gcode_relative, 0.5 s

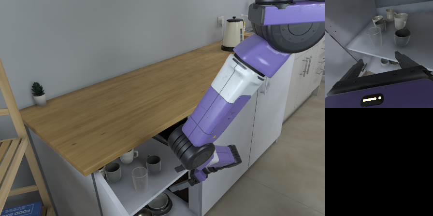R 544 -292 600, 81 -20 -55, -24 -97 0, 110. Camera 571 540 1365, 1 -89 -45, -100 1 -6

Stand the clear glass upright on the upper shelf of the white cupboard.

M2
